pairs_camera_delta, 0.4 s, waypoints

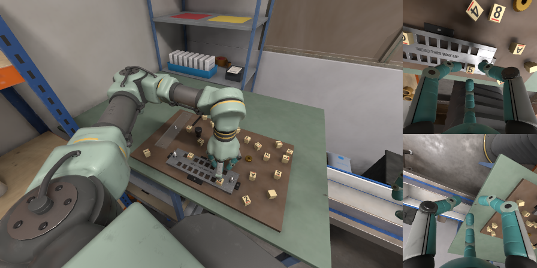R 445 158 338, 0 73 69, -82 -39 42, 38, tips 0 -27 147, 23 14 147, -23 14 147. L 66 114 530, 2 75 66, 97 -19 18, 37, tips 0 26 147, 23 -13 147, -23 -14 147. Base. Head 38 43. Camera 1431, 0 -73 -69

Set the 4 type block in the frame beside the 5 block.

R: position x=+0 y=+0 z=+0 rotation rx=+0.2 ry=+0.1 rz=+0.0 grip=+1 index index_x=+0 index_y=+0 index_z=+0 middle middle_x=+0 middle_y=+0 middle_z=+0 | L: position x=+20 y=-34 z=+36 rotation rx=+2.0 ry=+37.2 rz=+34.0 grip=+1 thumb thumb_x=+0 thumb_y=+0 thumb_z=+0 index index_x=+0 index_y=-1 index_z=+0 middle middle_x=+0 middle_y=+0 middle_z=+0 | base forward=+1 left=+1 turn_left=+0.0
